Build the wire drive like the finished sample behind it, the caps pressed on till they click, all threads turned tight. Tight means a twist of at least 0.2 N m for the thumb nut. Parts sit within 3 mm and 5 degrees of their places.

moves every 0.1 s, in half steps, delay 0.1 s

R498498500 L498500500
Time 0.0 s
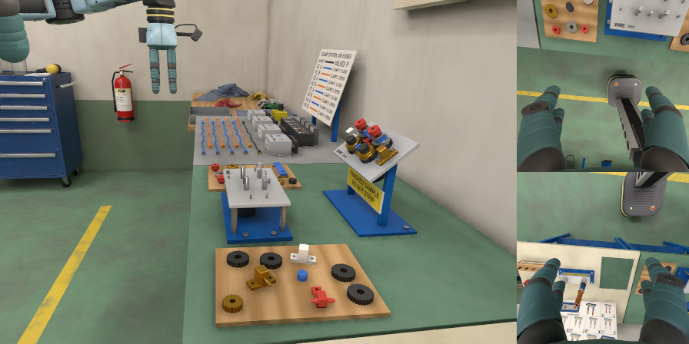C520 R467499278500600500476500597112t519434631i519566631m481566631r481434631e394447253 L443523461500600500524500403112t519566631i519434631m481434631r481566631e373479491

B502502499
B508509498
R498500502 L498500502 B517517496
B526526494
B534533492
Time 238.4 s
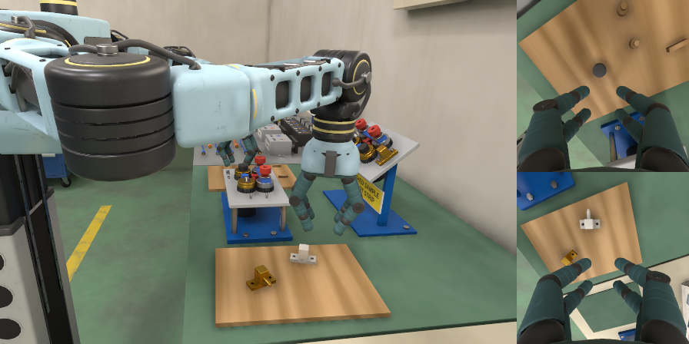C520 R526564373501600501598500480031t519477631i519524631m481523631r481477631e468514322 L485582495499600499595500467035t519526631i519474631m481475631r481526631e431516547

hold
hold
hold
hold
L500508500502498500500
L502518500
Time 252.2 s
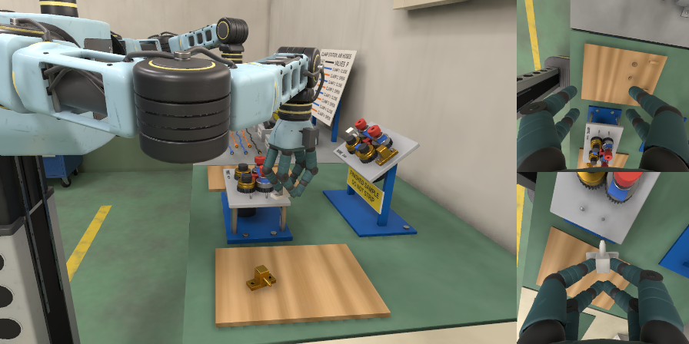C520 R513560408501600500571500571012t519486630i519514630m481505630r481495630e480514340 L480546506499600500596501528069t519543631i519457631m481457631r481543631e420507552

R462440601500372502500
R462448601500372502500e529472585
R462454601500370500500e522470589
R462460601502370500500
R462468601502370500500
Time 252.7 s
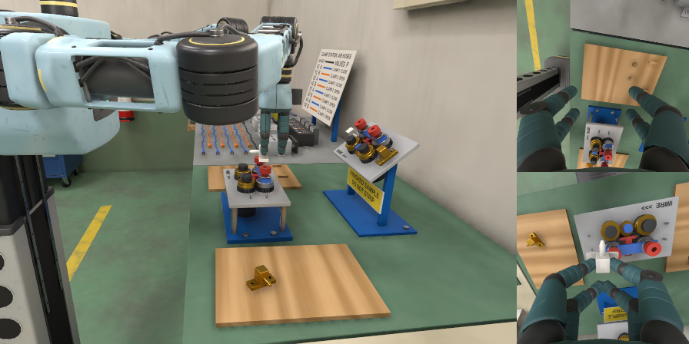C520 R506549429500600499490501599012t519486630i519514630m481505630r481495630e486509355 L480546506499600500596501528069t519543631i519457631m481457631r481543631e420507552

R462476601502370500500
R460490600502370500500
R460502600502370500500e494492594
R462524599502372498500
R464546593502378498500
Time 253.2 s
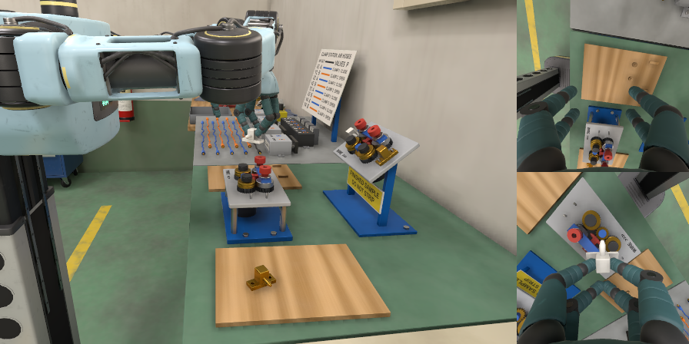C520 R497547454499600499407500537012t519486629i519514630m481505630r481495630e486506380 L479546506499600500596501528069t519543631i519457631m481457631r481543631e420507552

R471572573502400498500
R478588553502428500500
R487582527502460498500
R494562510502482498500
R498536500502494498500
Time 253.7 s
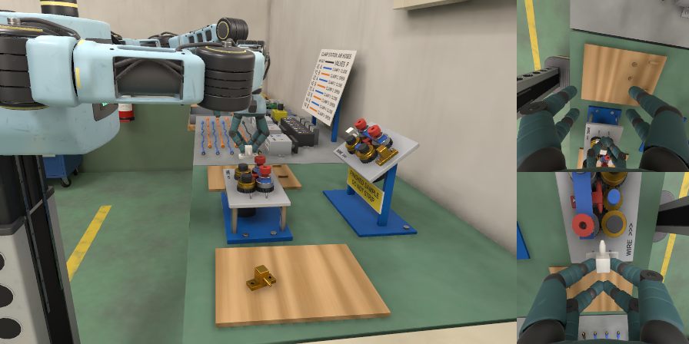C520 R493563466500600499401500485012t519486629i519514630m481505630r481495630e484513390 L480546506499600500596501528069t519543631i519457631m481457631r481543631e420507551

hold
hold
hold
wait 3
R498498494
hold
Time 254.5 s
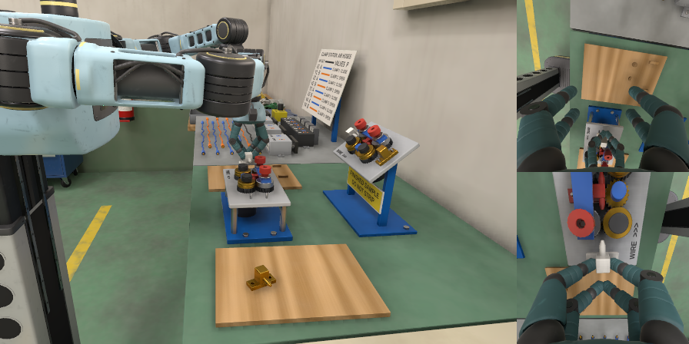C520 R493565466500600500401500485012t519486629i519514630m481505630r481495630e484514390 L479546506499600500596501528069t519543631i519457631m481457631r481543631e420507552

hold
hold
hold
R500502498
R500504500500502500500
R500506500500504500500
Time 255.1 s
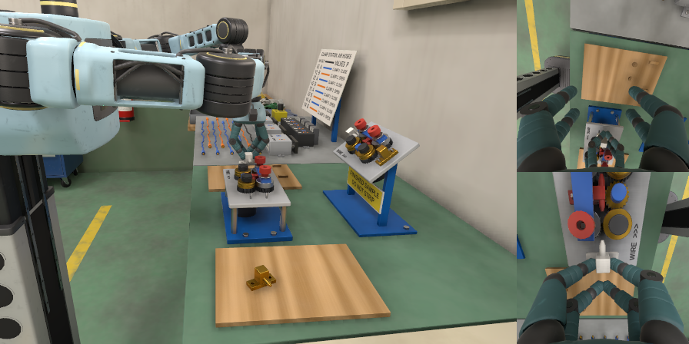C520 R493565465500600500401500485012t519486629i519514630m481505630r481495630e484514389 L479546506499600500596501528069t519543631i519457631m481457631r481543631e420507552

R500508498
R500510498
R498512496
R498512498
R498512498t500516494i500473485
